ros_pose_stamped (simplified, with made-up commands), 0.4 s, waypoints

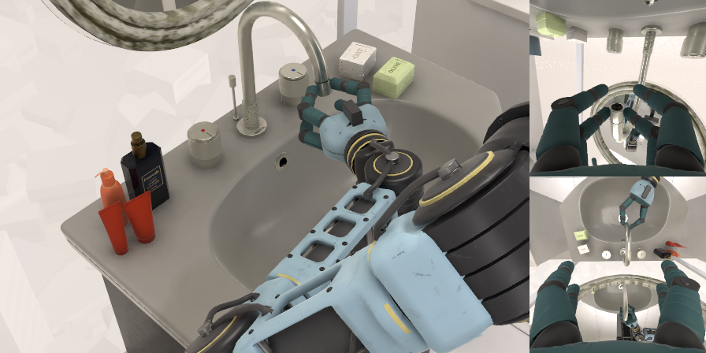R 547 -87 445, 0 0 -100, 0 100 0, 112, tips 19 -66 131, 19 66 131, -19 66 131, -19 -66 131. L 473 -47 146, 88 -46 -16, 45 89 -11, 32, tips 19 28 131, 19 -20 131, -19 -17 131, -19 15 130. Camera -56 569 792, 53 -49 -70, -71 -70 -5
right_pose: {position: {x: 0.5467, y: -0.0869, z: 0.4453}, orientation: {x: 0.000, y: -1.000, z: 0.000, w: 0.001}}
right_gripper: {position: 0.1117}
right_thumb: {thumb_x: 0.0186, thumb_y: -0.0658, thumb_z: 0.1312}
right_index: {index_x: 0.0186, index_y: 0.0657, index_z: 0.1312}
right_middle: {middle_x: -0.0186, middle_y: 0.0657, middle_z: 0.1312}
right_ring: {ring_x: -0.0186, ring_y: -0.0657, ring_z: 0.1312}
left_pose: {position: {x: 0.4725, y: -0.0472, z: 0.1462}, orientation: {x: 0.142, y: 0.747, z: -0.189, w: 0.622}}
left_gripper: {position: 0.0319}
left_thumb: {thumb_x: 0.0186, thumb_y: 0.0279, thumb_z: 0.1311}
left_index: {index_x: 0.0186, index_y: -0.0202, index_z: 0.1306}
left_middle: {middle_x: -0.0186, middle_y: -0.0168, middle_z: 0.1305}
left_ring: {ring_x: -0.0186, ring_y: 0.0148, ring_z: 0.1304}

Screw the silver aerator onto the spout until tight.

right_pose: {position: {x: 0.5463, y: -0.0866, z: 0.4454}, orientation: {x: 0.000, y: -1.000, z: 0.000, w: 0.001}}
left_pose: {position: {x: 0.4719, y: -0.0467, z: 0.1465}, orientation: {x: 0.142, y: 0.746, z: -0.189, w: 0.622}}
left_gripper: {position: 0.0509}
left_thumb: {thumb_x: 0.0186, thumb_y: 0.0338, thumb_z: 0.1312}
left_index: {index_x: 0.0186, index_y: -0.0338, index_z: 0.1313}
left_middle: {middle_x: -0.0186, middle_y: 0.0031, middle_z: 0.1212}
left_ring: {ring_x: -0.0186, ring_y: -0.0045, ring_z: 0.1211}
